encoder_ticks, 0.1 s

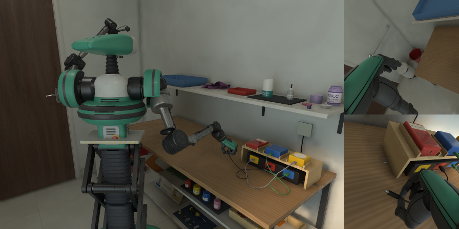R joints -39 14 51 113 11 -64 68, 148 -634 47, 21 -1 -98, -10 -100 -1, 0, tips 17 37 106, 19 52 108, 7 44 65, -10 42 58, -21 41 53. L joints 114 20 -54 79 68 -115 49, 484 77 625, 0 0 -100, -100 0 0, 96, tips 15 12 123, 21 -106 124, 4 -106 125, -13 -107 122, -28 -104 102. Torso joints 327. Base. Camera -1097 -319 636, 97 2 -26, 2 -100 -1
1605,2202,2631,3334,2175,1318,2826,0,17,37,106,19,52,108,7,44,65,-10,42,58,-21,41,53,3341,2280,1430,2946,2816,737,2601,96,15,12,123,21,-106,124,4,-106,125,-13,-107,122,-28,-104,102,327,0,0,2048

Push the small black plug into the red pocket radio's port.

1616,2183,2664,3382,2124,1190,2927,0,18,42,104,20,47,105,7,45,64,-10,42,57,-21,41,53,3341,2280,1430,2946,2816,738,2601,96,15,12,123,21,-106,124,4,-106,125,-13,-107,122,-28,-104,102,327,0,0,2048
